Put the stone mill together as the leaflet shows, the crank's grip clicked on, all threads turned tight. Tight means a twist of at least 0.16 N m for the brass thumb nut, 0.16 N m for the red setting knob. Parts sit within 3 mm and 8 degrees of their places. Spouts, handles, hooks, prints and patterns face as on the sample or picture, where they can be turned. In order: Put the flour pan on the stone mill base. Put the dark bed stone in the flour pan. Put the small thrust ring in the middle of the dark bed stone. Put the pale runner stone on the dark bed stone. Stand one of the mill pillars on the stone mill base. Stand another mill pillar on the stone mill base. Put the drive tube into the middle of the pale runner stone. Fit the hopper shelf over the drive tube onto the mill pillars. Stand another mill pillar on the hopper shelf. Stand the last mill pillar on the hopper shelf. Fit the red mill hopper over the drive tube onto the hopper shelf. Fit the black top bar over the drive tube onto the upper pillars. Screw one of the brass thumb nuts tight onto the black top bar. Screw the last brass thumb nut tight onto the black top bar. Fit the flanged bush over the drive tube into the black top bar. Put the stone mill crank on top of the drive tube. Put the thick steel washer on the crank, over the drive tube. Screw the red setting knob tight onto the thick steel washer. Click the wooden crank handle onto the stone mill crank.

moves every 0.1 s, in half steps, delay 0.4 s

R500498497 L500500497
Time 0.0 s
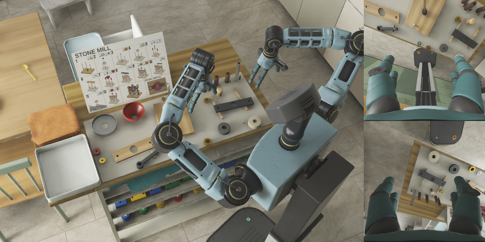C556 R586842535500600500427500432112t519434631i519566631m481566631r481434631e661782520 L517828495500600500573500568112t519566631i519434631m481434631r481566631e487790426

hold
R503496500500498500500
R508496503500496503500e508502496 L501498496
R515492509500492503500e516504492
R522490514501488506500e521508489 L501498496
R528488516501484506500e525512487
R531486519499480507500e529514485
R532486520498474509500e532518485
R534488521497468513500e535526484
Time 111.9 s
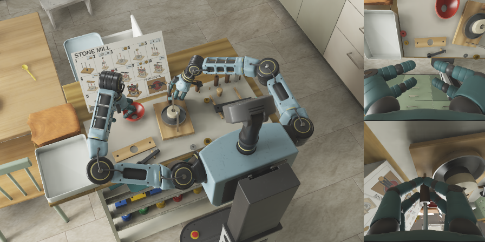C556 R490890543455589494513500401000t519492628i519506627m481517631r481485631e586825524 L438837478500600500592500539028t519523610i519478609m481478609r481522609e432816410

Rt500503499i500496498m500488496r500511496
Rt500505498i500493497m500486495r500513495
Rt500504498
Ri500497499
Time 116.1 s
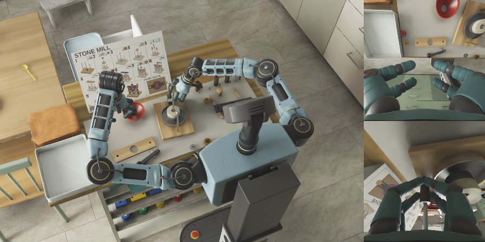C556 R490892543455589494512500401000t519492628i519506627m481517631r481485631e586826523 L439837478500600500592500539028t519523610i519478609m481478609r481522609e432816410

R507500498
R506500500
R506500502
R506500502
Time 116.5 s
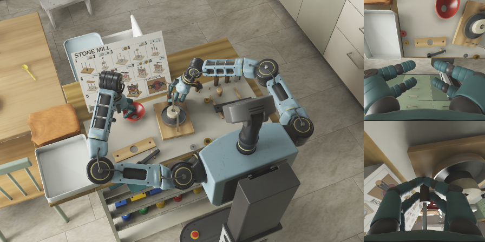C556 R490892543455589494512500401000t519492628i519506627m481517631r481485631e587825524 L438837478500600500592500539028t519523610i519478609m481478609r481522609e432816410

R504500501
R502500501
hold
R503500499
hold
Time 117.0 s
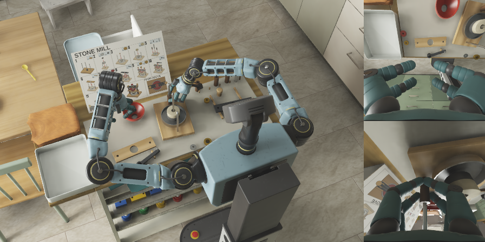C556 R490893543455589494513500401000t519492628i519506627m481517631r481485631e587826524 L438837478500600500592500539028t519523610i519478609m481478609r481522609e432816410

hold
R503502499
hold
R503502499
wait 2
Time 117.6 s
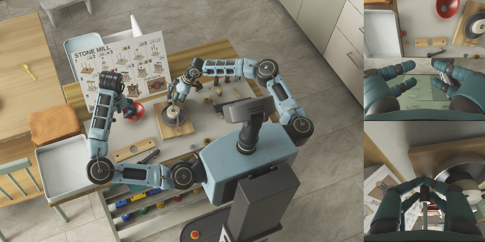C556 R490893543455589494512500401000t519492628i519506627m481517631r481485631e586826524 L438837478500600500592500539028t519523610i519478609m481478609r481522609e432816410

hold
Rt500499500i500501500m500489496r500510496
Rt500493501i500508502m500497498r500502498
Rt500485503i500517504m500506500r500492500
Rt500484502i500519503m500509500r500489500
Ri500514502m500510500r500489501
Rm500506500r500494501
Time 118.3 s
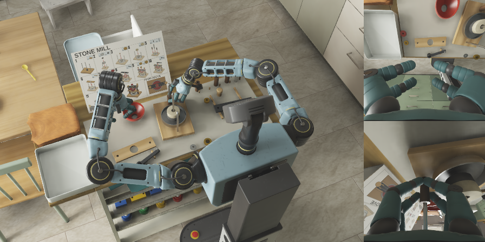C556 R490894543455589494512500401001t519490629i519507628m481517631r481485631e586826524 L438837478500600500592500539028t519523610i519478609m481478609r481522609e432816410

Rm500502500r500498500
Ri500503501
R503500497i500504501
hold
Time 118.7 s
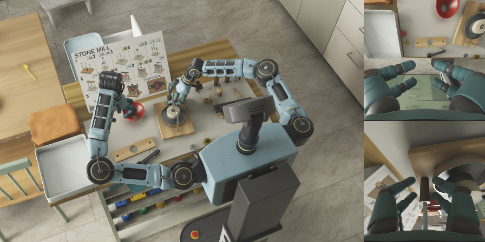C556 R490894543455589494512500401033t519474631i519524631m481526631r481474631e586826524 L438837478500600500592500539028t519523610i519478609m481478609r481522609e432816410

hold
R507496498i500505500
R513494498i500506501
R525486501
R534480504i500505501
R547468510i500501500
R557458520500502500500i500498499
R568454536500504500500
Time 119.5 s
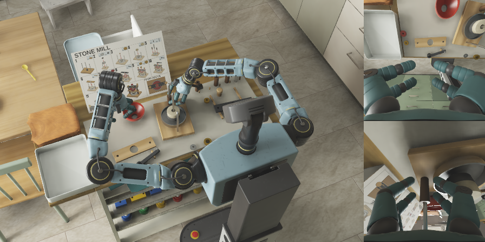C556 R491893543455589494512500401035t519474631i519525631m481526631r481474631e587826524 L438837478500600500592500539028t519523610i519478609m481478609r481522609e432817410

R576458553500506500500i500497500
R586472568500508500500
R593488579500508500500
R590502580500508500500
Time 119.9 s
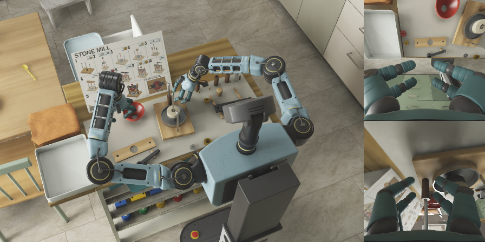C556 R499888545455589495512500401038t519474631i519528631m481526631r481474631e597821526 L438837478500600500592500539028t519523610i519478609m481478609r481522609e432816410

R582510574500508500500
R564512556
R545508537501504498500
R524504518
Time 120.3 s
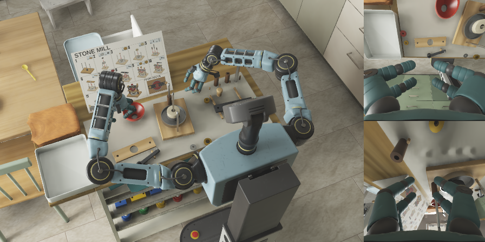C556 R511883556455589497508500400036t519474631i519526631m481526631r481474631e606821527 L438837478500600500592500539028t519523610i519478609m481478609r481522609e432817410

hold
hold
hold
hold
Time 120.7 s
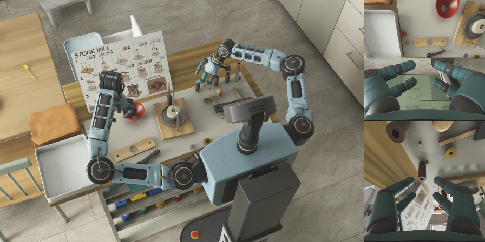C556 R523885567455589498504500400036t519474631i519526631m481526631r481474631e612824527 L439837479500600500592500539028t519523610i519478609m481478609r481522609e432817410

R503504499
R503510499
R503524499
R503536499e491512501
R503544499499502502500
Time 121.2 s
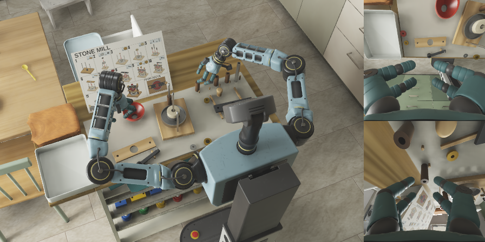C556 R524885568455589498504500400036t519474631i519526631m481526631r481474631e612824527 L439837478500600500592500539028t519523610i519478609m481478609r481522609e432817410

R503544499
R501538498
R503530499
R501518498
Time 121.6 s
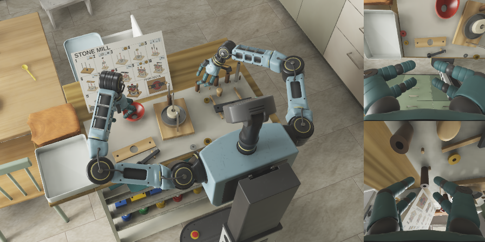C556 R524891568455589498504500400036t519474631i519526631m481526631r481474631e612826527 L439837478500600500592500539028t519523610i519478609m481478609r481522609e432817410

R503512497
hold
hold
hold
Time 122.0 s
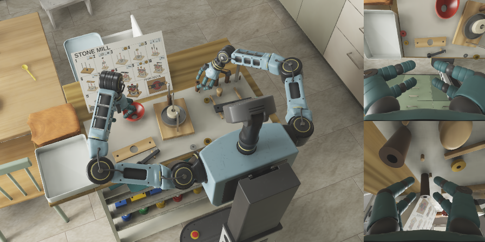C556 R524897568454589498503500400036t519474631i519526631m481526631r481474631e611828527 L439837478500600500592500539028t519523610i519478609m481478609r481522609e432817410

Rt500505501i500494500m500494500r500506500
Rt500511501i500488500m500488500r500512500
Rt500511500i500487500m500488500
Rt500502499i500497499m500498499r500502499
Rt500504498i500493497m500493498r500507498
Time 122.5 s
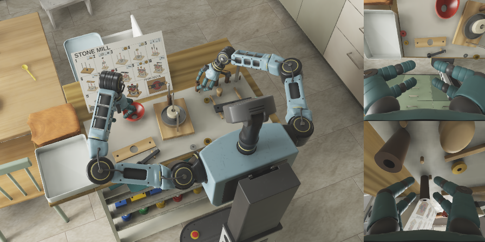C556 R524898568454589498503500400035t519474631i519526631m481526631r481474631e611829527 L439837478500600500592500539028t519523610i519478609m481478609r481522609e432817410

Rt500506498i500490496m500488496r500511496
Rt500508497i500488495m500487495r500513495
Ri500492497r500512496
Rt500503499
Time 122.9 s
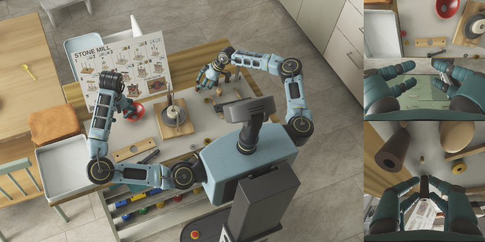C556 R524898568454589498503500400016t519483630i519515631m481517631r481483631e611829527 L439837478500600500592500539028t519523610i519478609m481478609r481522609e432817410

Rt500501500
hold
hold
hold
